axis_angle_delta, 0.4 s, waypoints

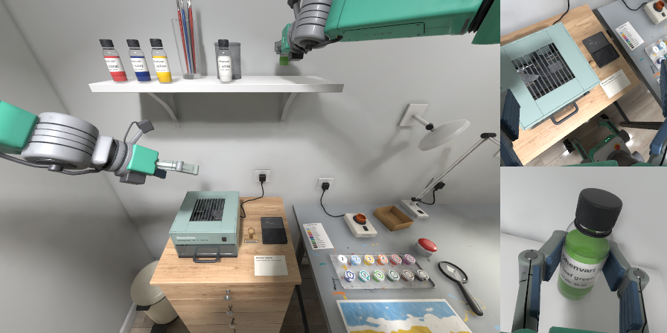R 791 -111 762, 98 9 -17, 9 -100 0, 31. L 497 189 481, 54 -53 -66, -38 -85 37, 116. Base. Head 0 33. Camera 134 2 741, 84 0 -55, 0 -100 0

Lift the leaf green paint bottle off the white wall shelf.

right position: -4.1 -0.3 0.0; gripper: 0.0
left position: 0.0 0.0 0.0; rotation: -0.62 0.78 -0.11 0.1; gripper: 7.6
base: 0.0 0.0 0.0
